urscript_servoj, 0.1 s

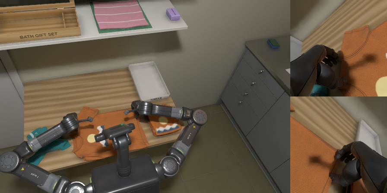R joints 122 54 -83 125 -111 87 -109, 524 -183 45, 2 0 -100, 100 0 2, 43, tips 14 18 124, 21 76 125, 4 76 125, -13 77 122, -28 78 109. L joints 124 54 -86 125 70 -85 71, 528 183 44, 2 0 -100, -100 0 -2, 44, tips 15 -18 124, 21 -76 126, 4 -76 126, -13 -76 122, -28 -79 109. Torso joints 86. Base. Camera -260 124 1244, 58 -26 -77, -31 -95 9
servoj([2.1276, 0.9407, -1.4507, 2.1865, -1.9301, 1.5244, -1.9030]) # right
rq_move(142) # right
set_thumb([0.014, 0.018, 0.124]) # right
set_index([0.021, 0.076, 0.125]) # right
set_middle([0.004, 0.076, 0.125]) # right
set_ring([-0.013, 0.077, 0.122]) # right
set_little([-0.028, 0.078, 0.109]) # right
servoj([2.1583, 0.9462, -1.4941, 2.1755, 1.2203, -1.4875, 1.2325]) # left
rq_move(139) # left
set_thumb([0.015, -0.018, 0.124]) # left
set_index([0.021, -0.076, 0.126]) # left
set_middle([0.004, -0.076, 0.126]) # left
set_ring([-0.013, -0.076, 0.122]) # left
set_little([-0.028, -0.079, 0.109]) # left
set_torso([0.086])
set_base([0.000, 0.000, 0.0000])

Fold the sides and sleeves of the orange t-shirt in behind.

servoj([2.0946, 0.9467, -1.4681, 2.1999, -1.9728, 1.5025, -1.8879]) # right
rq_move(141) # right
set_thumb([0.015, 0.018, 0.124]) # right
set_ring([-0.013, 0.076, 0.122]) # right
servoj([2.1268, 0.9507, -1.5073, 2.1904, 1.1827, -1.4716, 1.2481]) # left
set_index([0.021, -0.076, 0.125]) # left
